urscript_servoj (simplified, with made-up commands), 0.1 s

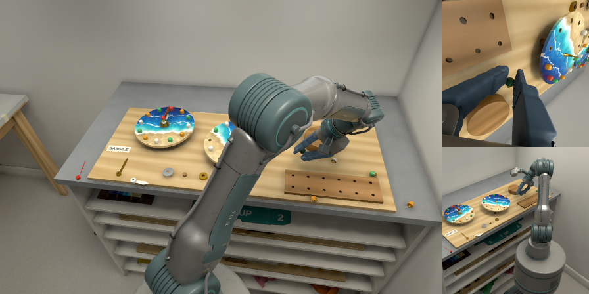R joints 40 28 94 32 74 -25, 506 -233 85, 16 53 -83, 42 73 54, 14. Torso joints 49. Base. Camera -201 -171 789, 68 19 -71, 21 -98 -5
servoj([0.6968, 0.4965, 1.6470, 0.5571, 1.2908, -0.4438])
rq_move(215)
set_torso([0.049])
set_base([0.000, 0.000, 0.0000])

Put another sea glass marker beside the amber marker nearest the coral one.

servoj([0.7582, 0.4863, 1.7523, 0.8095, 1.3574, -0.2470])
rq_move(225)
